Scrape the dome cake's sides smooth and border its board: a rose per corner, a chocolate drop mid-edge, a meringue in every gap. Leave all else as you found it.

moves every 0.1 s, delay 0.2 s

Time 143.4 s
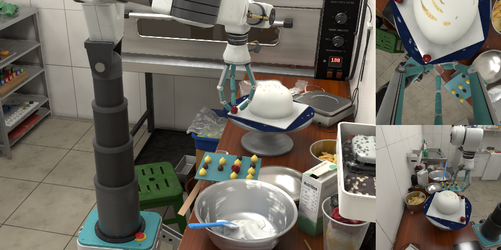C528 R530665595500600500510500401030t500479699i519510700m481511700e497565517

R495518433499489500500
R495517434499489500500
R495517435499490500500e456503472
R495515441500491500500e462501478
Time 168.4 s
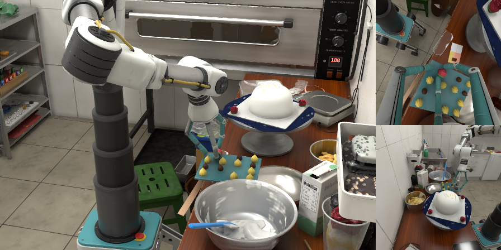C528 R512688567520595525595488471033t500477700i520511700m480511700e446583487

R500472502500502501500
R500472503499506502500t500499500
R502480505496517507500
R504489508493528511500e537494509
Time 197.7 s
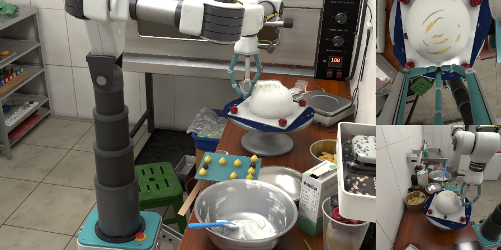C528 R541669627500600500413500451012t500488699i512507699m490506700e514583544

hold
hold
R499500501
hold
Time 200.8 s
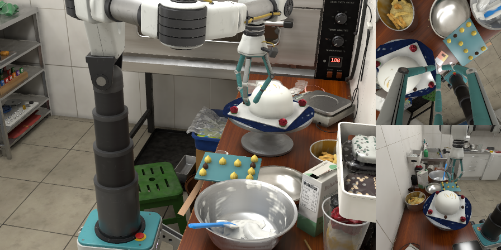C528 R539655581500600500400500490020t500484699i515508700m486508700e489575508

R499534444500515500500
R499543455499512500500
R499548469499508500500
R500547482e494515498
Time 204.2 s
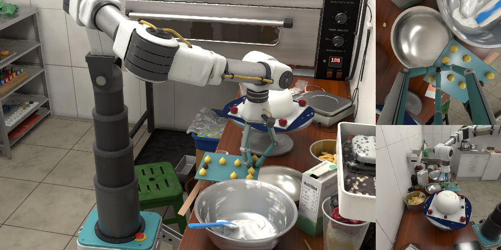C528 R540689552500600500401500516012t500487700i511506700m489506700e475588499

R499498501
R499496501
R500489501
R500478502
R505465508501502500500
R512453517501504501500
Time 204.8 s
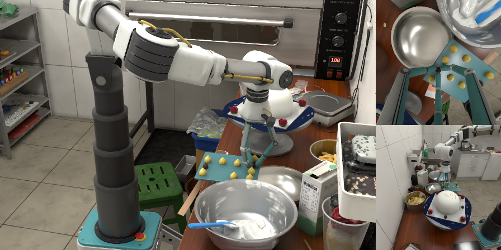C528 R540689551500600500401500516012t500487700i511506700m489506699e475587499

R523451529501507502500e525484514
R533459541501510503500e540488526
R540470550502512504500e548491535
R544477555502514504500e549497541
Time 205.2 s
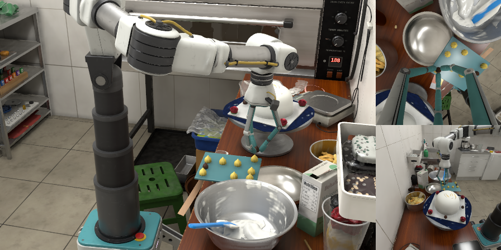C528 R543676556499600501402499519012t500487700i511506700m489506699e477583500

R545480556502514504500
R546481556502514503500
R545482556501514503500
R545482556501514503500
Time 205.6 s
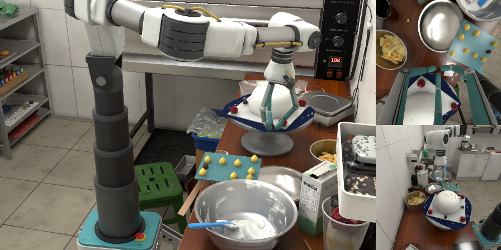C528 R557667572495600504406494533012t500487700i511506700m489506699e494581513

R542487554501513504500
R538497550501512503500
R528511541501510503500m504499499
R517524530501507501500
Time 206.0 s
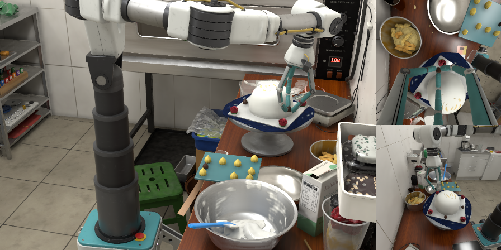C528 R572662591491599506413489548012t500487700i511506700m489506699e508581532

R507530518500504500500
R501528509
R498520504
R498510503
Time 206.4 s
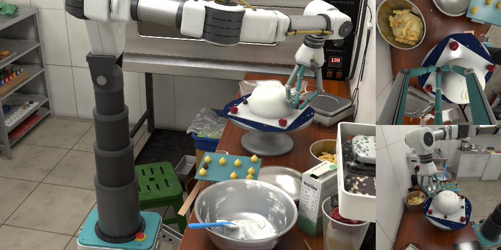C528 R579668602488599508418486555012t500487700i511506700m489506700e514585546

R498504502500500500500
hold
hold
hold
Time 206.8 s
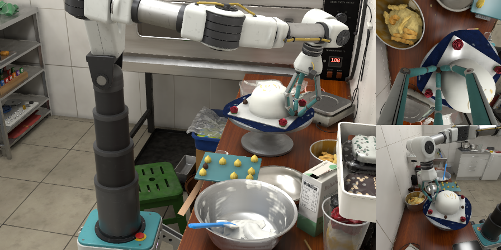C528 R579673603489599508418486556012t500487700i511506700m489506700e515588547

Ri497497499m503498499
Rt500501500i499499500m501499500
Rt500499500i501500500m499500500
Rt500498500i501501500m499501500
Rt500498500i502501500m498501500
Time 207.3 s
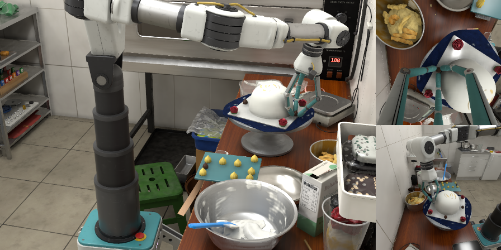C528 R579673603488599508418486556013t500487700i512506700m489506700e515588547

Rt500497500i502502500m498502500
Rt500498500
hold
R499497501
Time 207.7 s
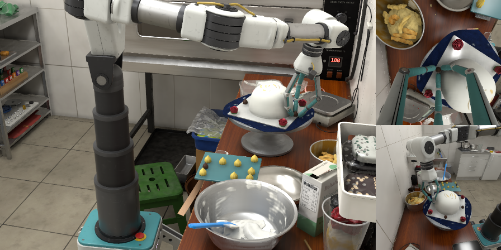C528 R579673603488599508418486556019t500484700i514508700m487508700e515588547

R500485500
R502471499
R504455497
R503446496
R497448492500499499500
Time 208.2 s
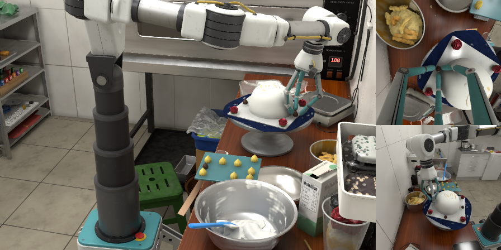C528 R579670603488599508418486556020t500483700i514508700m486509700e515586547

R488458488500497499500
R473479479500495498500
R459497473499493498500
R449511467499492498500
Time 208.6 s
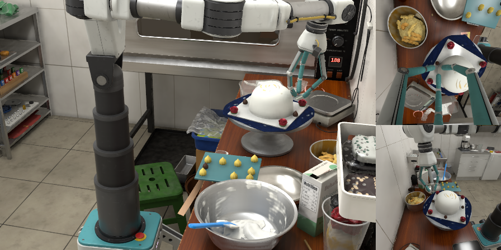C528 R579654600489599508417487555020t500483700i514508700m486509700e514578543

R444518466499491498500
R442521465499491498500
R441522466499491498500e459504450
R442522466499491498500e456505453
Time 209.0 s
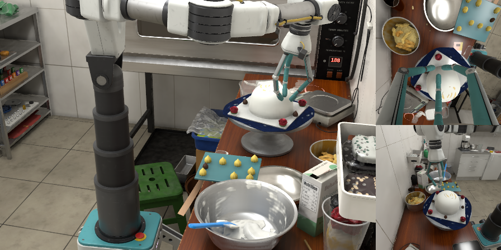C528 R566655590492599506413490548020t500483700i514508700m486509700e505578526

R442521466499491498500e454506456
R442521465499491498500e451505458
R442522465499491498500
R442522465499491498500
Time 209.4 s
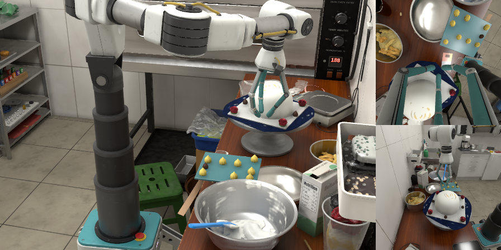C528 R547663578494600504408493539020t500483700i514508700m486509700e491580510

R442522466499490498500
R443521466498490498500
R444521467498491498500
R448519469498492498500
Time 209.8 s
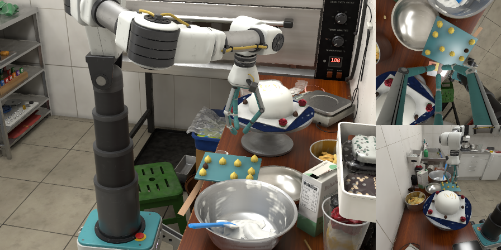C528 R528670565497600503404497529020t500483700i514508700m486509700e474581497

R455518473499493499500
R466518481499494499500
R477518488
R488513495
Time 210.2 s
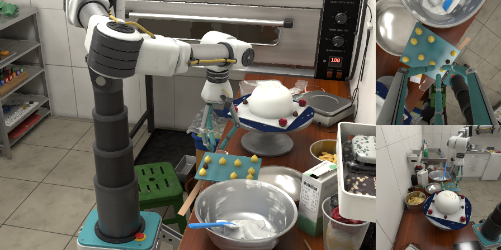C528 R512677554500600501402500519020t500483700i514508700m486509700e455582489

R495507498
hold
R499500501
hold
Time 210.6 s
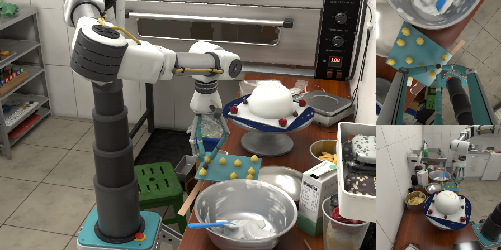C528 R506682551500600501401500516020t500483700i514508700m486509700e450583487

hold
R499504502t500499500i501501500m498500500
R500510502
R500515502t500499500
R499516501
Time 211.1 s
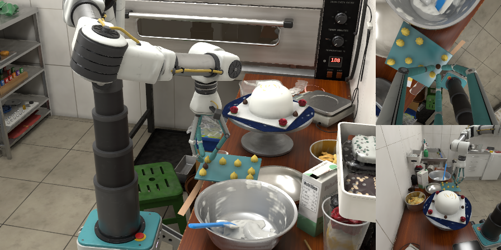C528 R506683551500600500401500516021t500483700i514509700m486509700e450583487

R499513501
R499508501
R499504501
hold
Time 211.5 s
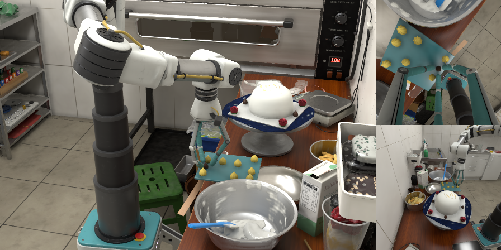C528 R506688551500600500401500516023t500482700i515509700m484509700e451585488

hold
hold
Rt500503500i497498500m504498500
Rt500506500i495497500m506497500
Ri495497500
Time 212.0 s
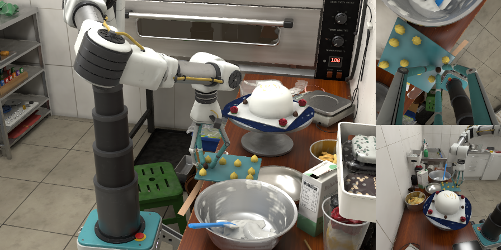C528 R506689551500600500401500516023t500482700i515509700m484509700e451585488

Rt500506500i495497500m506497500
Rt500503499i496497498m504498498
Rt500504498i494496497m506497497
hold
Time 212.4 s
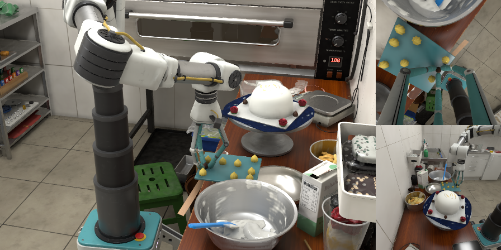C528 R506689551500600500401500516013t500487700i512507701m489506701e451585488

Ri495497498
hold
hold
hold
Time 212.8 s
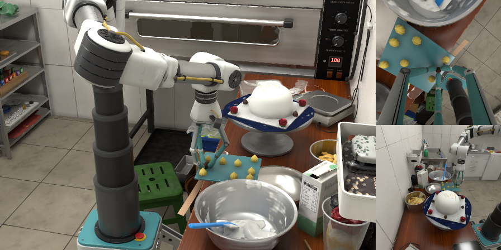C528 R506689551500600500401500516012t500487699i511507700m489506700e451585488

R499498501
R499495502499499500500
R500486502
R502477504e498490498
R510472512500500500500
R519473522501500499500
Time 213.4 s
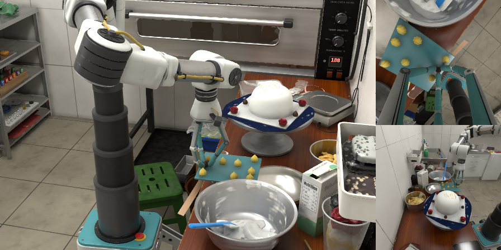C528 R506687551500600500401500516012t500488699i511507700m489506700e451585488

R530476534501499499500
R537479542501498499500
R541481548501498499500
R543482549502498499500
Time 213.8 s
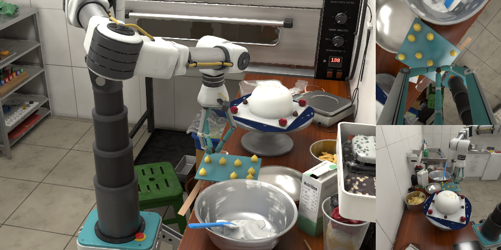C528 R513679558501600501401501515012t500488699i511507700m489506700e457583490

R543483550502498499500e550497527
R543482549502498498500
R543482549502498498500
R542483548
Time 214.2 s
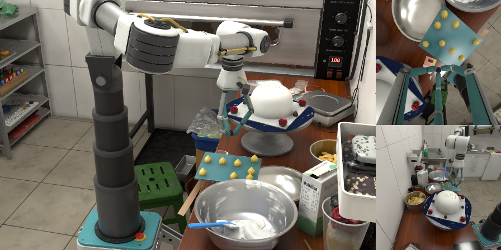C528 R527673574501600503401501513012t500488699i511507700m489506700e475583499

R539485545502499498500
R535488540
R527498531501499498500
R519509523
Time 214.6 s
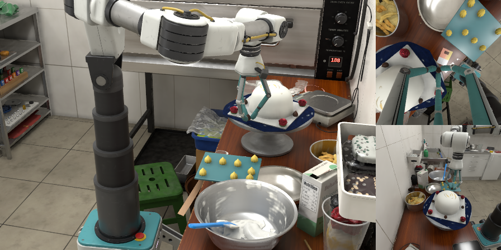C528 R541668589503600504401502511012t500488699i511507700m489506700e491582510

R511516514501499499500
R505516508
R501511504m504496498
hold
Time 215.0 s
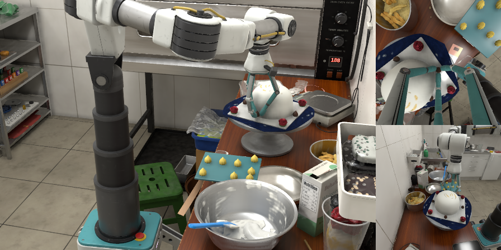C528 R548671596504600505401503510012t500488699i511507700m489506700e498584518

hold
hold
Rm505498498
hold
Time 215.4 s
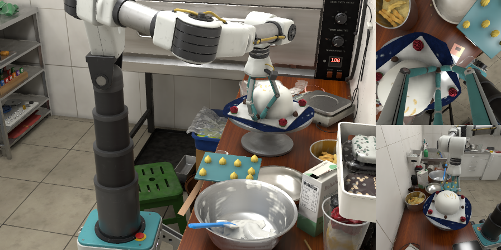C528 R548673597504600506401504510012t500487699i511507700m489505699e498586519

hold
Rt500503499i496498499m504498499
Rt500501500i499499500m501499500
Rt500499500i501500500m499500500
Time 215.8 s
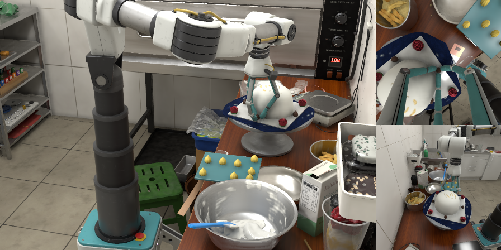C528 R548673597504600506401504510012t500487699i511507700m489506699e498586519

Rt500498500i501500500m499500500
Rt500498500i502501500m498501500
Rt500498500i502501500
Rm498501500
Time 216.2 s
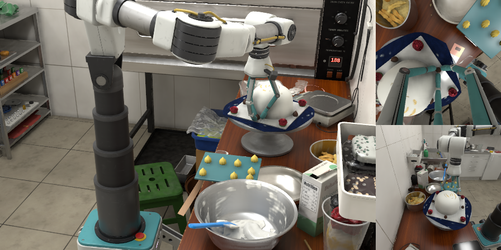C528 R548673597504600506401504510015t500486699i512507700m488506700e498586519

Rm499501500
R499497501
R498488498
R497479494499502500500
R495478482499506501500
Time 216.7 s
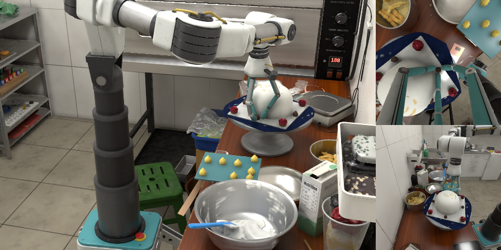C528 R548673597504600506401503510019t500484700i514508700m486508700e498586519

R493485469499510501500
R491496452498515502500e472493471
R490503442498519503500
R489507436497521503500
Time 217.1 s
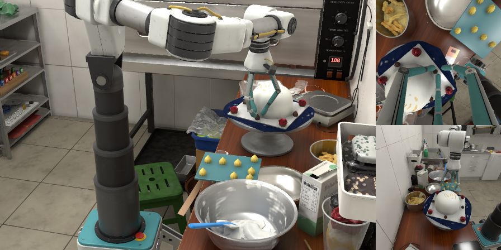C528 R546667590504600505401503517019t500484700i514508700m486508700e495583515

R490511437497522503500
R491520446497518502500
R493528459498514502500
R495533475499509501500
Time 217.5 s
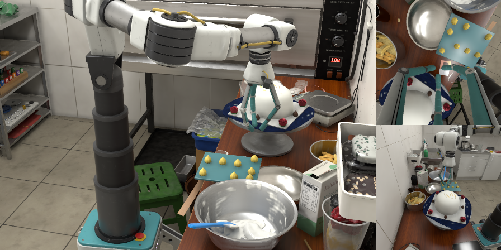C528 R543670569501600501408501539019t500484700i514508700m486508700e485582505

R497531488
R498521497
R499510500499500500500
hold
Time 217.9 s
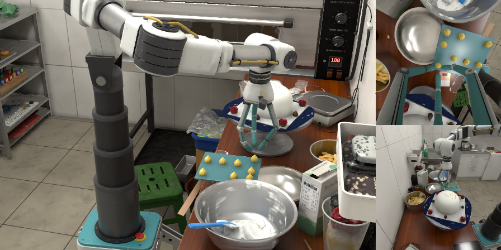C528 R542681560500600500413500549019t500484700i514508700m486508700e479586501

hold
hold
R499504502t500498500i502501500m498502500
R499510502t500495500i504502500m496503500
R499515501
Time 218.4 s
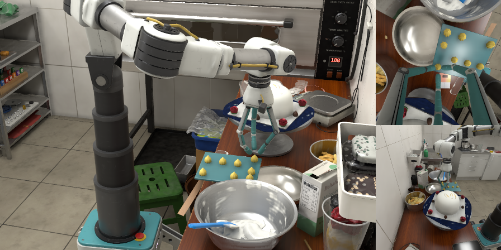C528 R542682560500600500413500549019t500484700i514508700m486508700e479587502

R499515501
R499512501
R499509501
hold
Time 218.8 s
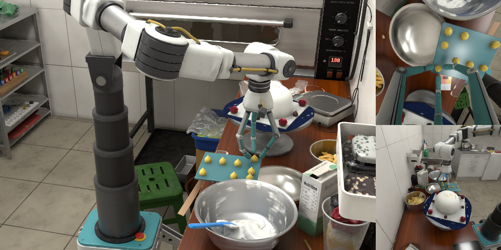C528 R542686560500600500413500549028t500479700i517510700m482510700e480589502

hold
hold
R499499501
hold
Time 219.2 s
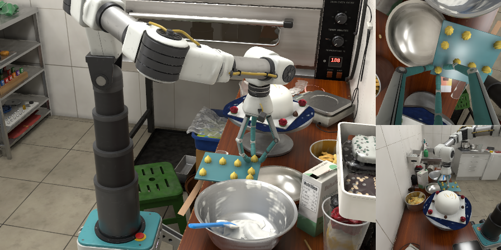C528 R542689560500600500413500548029t500479700i518510700m482510700e480590503

hold
Rt500505500i495497500m505497500
hold
Rt500505500i495497500m505497500
Rt500505500i495497500m505497500
Rt500501500i498499499m501499499
Rt500503499i494496498m506497498
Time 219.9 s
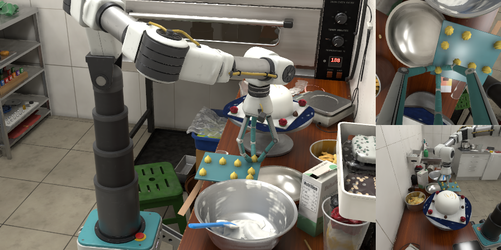C528 R542689560500600500413500548018t500484700i513508700m486508700e480590502

Ri494496497
Ri495497498
Rm505498498
hold
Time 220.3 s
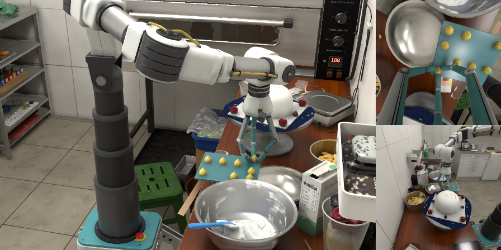C528 R542689560500600500413500548017t500484700i512507700m487507700e480590502

R499498501
R499497501
R499489502
R499478502e497489496
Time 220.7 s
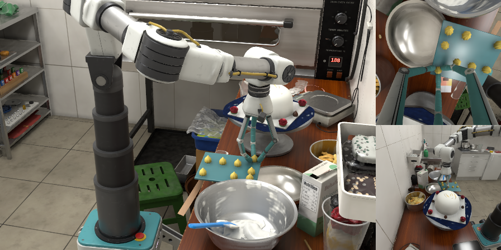C528 R542689560500600500413500548017t500484700i512507700m487507699e480590502

R500462504e497482495
R500447506e497478495
R502436512500501500500e501476498
R503432519t500504498m504497498e506475502
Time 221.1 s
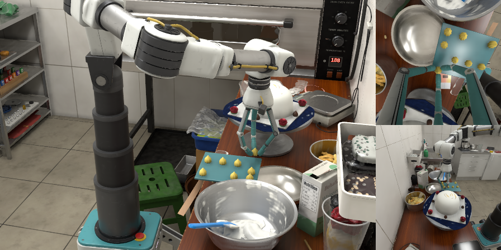C528 R542682560500600500413500548017t500484700i512507700m487507699e480587502

R506434528e514474508
R508438537e522476515
R510446547
R512454555500501501500
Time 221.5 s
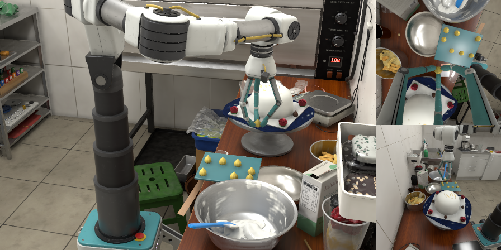C528 R544660566500600500413500549016t500485699i512507700m487507699e481578502

R514464562
R516474566500502500500
R516483570
R517490571
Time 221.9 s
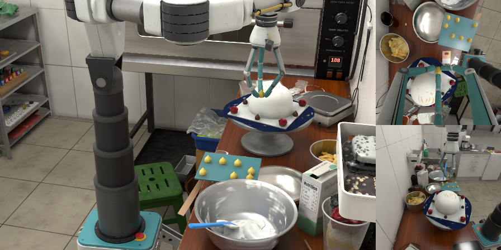C528 R548646584500600500413500550016t500485699i512507700m487507699e493572512

R516494572500501499500
R517496572500502499500
R516499572
R517502571
